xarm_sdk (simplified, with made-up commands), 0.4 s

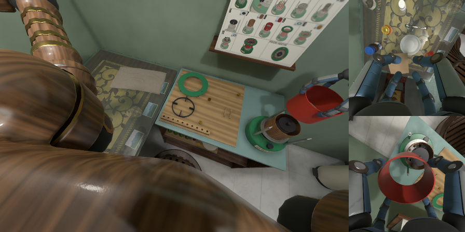R 598 -486 1123, 2 -1 -100, 19 98 -1, 149, tips 0 -86 179, 84 -1 179, 0 83 179, -84 0 179. L -8 733 1210, 0 0 -100, 88 -47 0, 50, tips 0 35 179, 35 0 178, 0 -35 178, -35 0 178. Base. Camera 90 23 1555, 39 16 -91, 37 -93 0
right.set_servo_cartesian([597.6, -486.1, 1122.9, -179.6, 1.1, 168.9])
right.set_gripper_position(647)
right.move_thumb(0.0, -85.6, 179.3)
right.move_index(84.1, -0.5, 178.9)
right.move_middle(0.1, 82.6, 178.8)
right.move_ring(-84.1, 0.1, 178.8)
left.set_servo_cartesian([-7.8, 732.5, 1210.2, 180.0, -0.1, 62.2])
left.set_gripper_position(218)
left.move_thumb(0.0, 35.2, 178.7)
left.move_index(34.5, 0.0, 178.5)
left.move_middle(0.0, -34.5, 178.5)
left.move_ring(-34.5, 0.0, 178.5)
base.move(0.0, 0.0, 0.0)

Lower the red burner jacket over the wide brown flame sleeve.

right.set_servo_cartesian([527.5, -464.0, 1080.4, -180.1, 0.3, 168.9])
right.set_gripper_position(582)
right.move_thumb(0.0, -72.9, 179.8)
right.move_index(65.2, 0.4, 179.0)
right.move_middle(0.1, 63.6, 178.8)
right.move_ring(-64.2, 0.1, 178.8)
left.set_servo_cartesian([-7.7, 732.0, 1211.1, 180.0, 0.0, 62.2])
left.set_gripper_position(220)
left.move_index(34.9, 0.0, 178.6)
left.move_middle(0.0, -34.9, 178.6)
left.move_ring(-34.9, 0.0, 178.6)
base.move(0.0, 0.2, 0.0)
